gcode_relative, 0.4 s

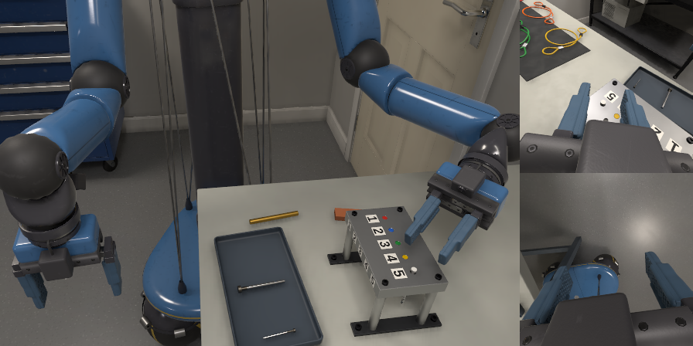R 571 -283 77, 0 0 -100, 0 -100 0, 94. L 654 206 153, 50 -79 -36, -85 -53 0, 40. Camera 1004 -116 595, -77 18 -61, 21 98 1

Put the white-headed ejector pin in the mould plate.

T2 G91 G1 X-15.9 Y24.9 Z43.1
